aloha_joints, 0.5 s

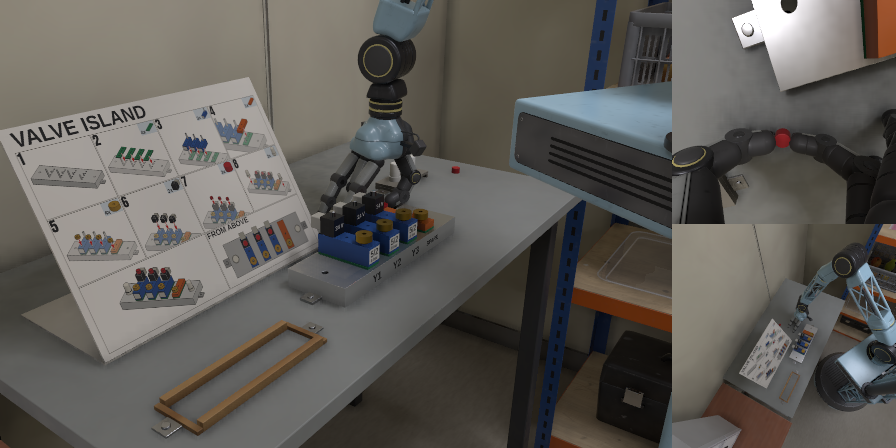R joints -6 49 12 115 -27 18 -60, 614 161 7, 0 1 -100, -16 99 1, 14, tips 0 -21 158, 30 113 166, 0 16 160, -30 112 166. Torso joints 550. Base. Camera -406 703 460, 84 -37 -39, -40 -91 -1
[-0.103, 0.851, 0.208, 2.009, -0.470, 0.319, -1.040, 0.09, 0.000, -0.021, 0.158, 0.030, 0.113, 0.166, 0.000, 0.016, 0.160, -0.030, 0.112, 0.166, 0.550, 0.000, 0.000, 0.000]

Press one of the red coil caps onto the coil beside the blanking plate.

[-0.132, 0.817, 0.190, 2.029, -0.450, 0.327, -0.994, 0.00, 0.000, -0.019, 0.157, 0.030, 0.107, 0.170, 0.000, 0.012, 0.158, -0.030, 0.105, 0.171, 0.550, 0.000, 0.000, -0.001]
